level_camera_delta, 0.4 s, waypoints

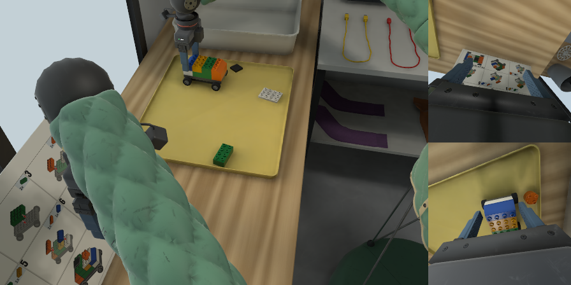R -95 704 1038, 0 100 0, 31 0 95, 79. L -170 492 349, 0 100 0, -20 0 -98, 110. Camera 780, -2 73 69, 100 3 0

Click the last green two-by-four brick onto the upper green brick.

R509472467500501500499 L500501500500500500500
